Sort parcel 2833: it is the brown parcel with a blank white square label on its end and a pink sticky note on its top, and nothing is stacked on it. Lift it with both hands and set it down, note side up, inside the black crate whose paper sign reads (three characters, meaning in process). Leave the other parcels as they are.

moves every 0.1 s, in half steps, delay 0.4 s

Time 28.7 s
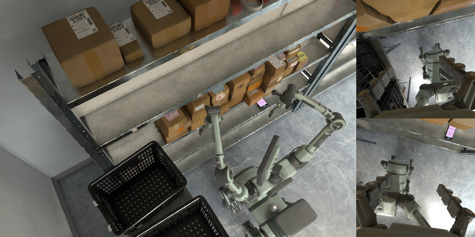C562 R641888463500600500585500552116e712867435 L535884431500600500585500552116e547862356

hold
R500496500 L500496500
R500486500e500486500 L500486500e500486500
R500474500e501472502 L500474500e499470498
R500462500e500460500 L500462500e499460498
R500452500e497456499 L500452500e502458503
R500448500e496456498 L500448500e503458505
R500452500e497458499 L500452500e505458504
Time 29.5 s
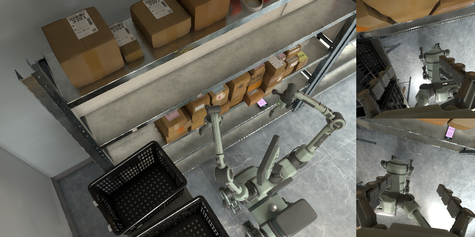C562 R641885463500600500585500552116e712863435 L535880431500600500585500552116e547859357

R500458500e500460500 L500458500e503458501
R500462500e500460500 L500460500e499460498
R500462500e502460499 L500462500e497460499
R500462500e502460499 L500462500e497460499
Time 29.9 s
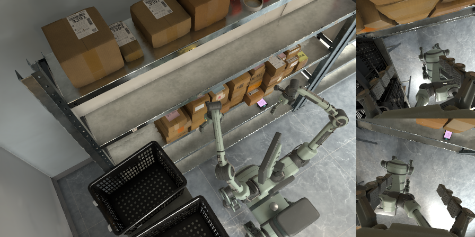C562 R641874462500600500585500552116e711854435 L535869430500600500585500552116e548850357

R500460500e500460500 L500460500e500460500
R500460500e500460500 L500460500e500460500
R500462500e500460500 L500462500e497460499
R500462500e500460500 L500462500e497460499
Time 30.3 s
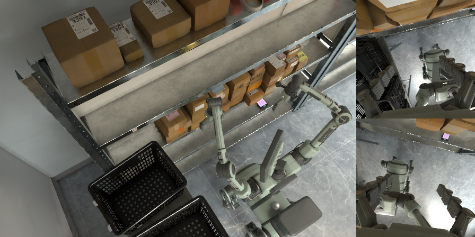C562 R641865463500600500585500552116e711845435 L535860430500600500585500552116e548841357

R500466500e503462501 L500466500e498460497
R500478500e505468502 L500478500e498466492
R500490500e504484502
L500498500
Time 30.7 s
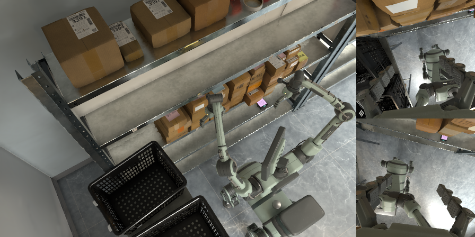C562 R641856462500600500585500552116e711836435 L535851430500600500585500552116e548832357

hold
hold
hold
R500500500 E502499
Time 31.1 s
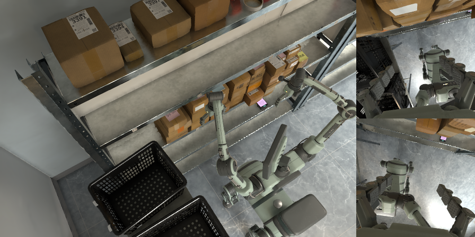C562 R641853462500600500585500552116e712832435 L535849430500600500585500552116e547827356

E518495
E542488
E560483
E559483
hold
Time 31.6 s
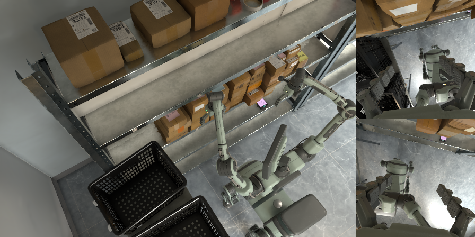C562 R641853462500600500585500552116e712832435 L535849431500600500585500552116e547827356

hold
hold
hold
hold
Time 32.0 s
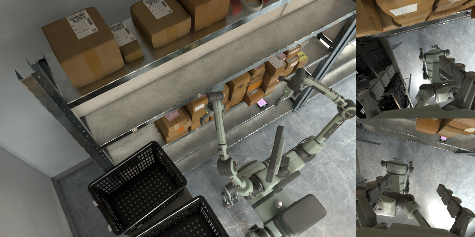C562 R641853463500600500585500552116e712832435 L535849430500600500585500552116e547827356

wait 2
E505502
E524508
E555519
E585529
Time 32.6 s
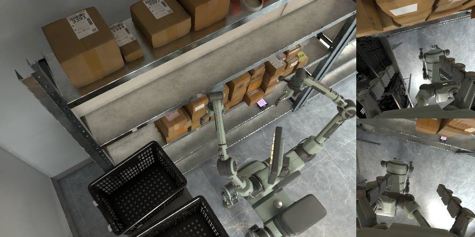C562 R641853463500600500585500552116e712832435 L535849431500600500585500552116e547827356

E604536
E604536
E585529
E552517
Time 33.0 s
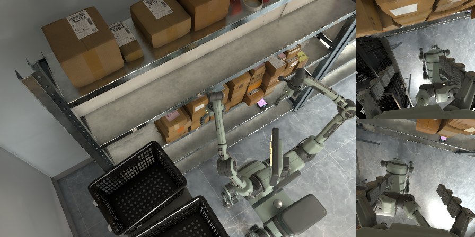C562 R641853463500600500585500552116e712832435 L535849431500600500585500552116e547827356

hold
hold
hold
hold
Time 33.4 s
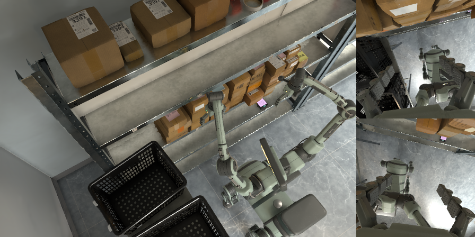C562 R641853462500600500585500552116e712832435 L535849430500600500585500552116e547827356

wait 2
E497499
E479493
E449483
E417472
E397465
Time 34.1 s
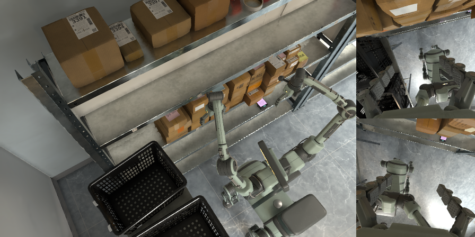C562 R641853463500600500585500552116e712832435 L535849430500600500585500552116e547827356

E395464
E413470
E445481
hold
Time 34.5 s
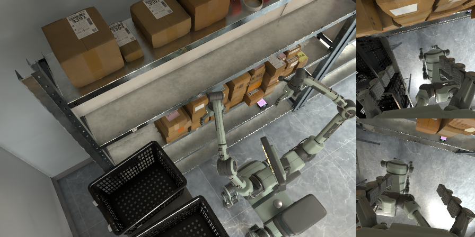C562 R641853463500600500585500552116e712832435 L535849430500600500585500552116e547827356

hold
hold
hold
hold
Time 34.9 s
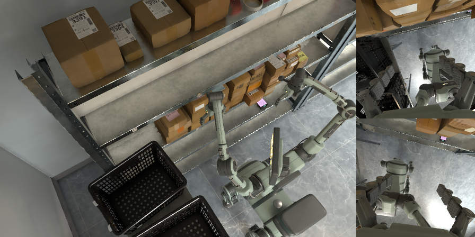C562 R641853463500600500585500552116e712832435 L535849431500600500585500552116e547827356

hold
L482486500510498500460e484508492
L459468502522496499460e464518480
L440454500534494498460e450526473
L428446499541492498500e441534469
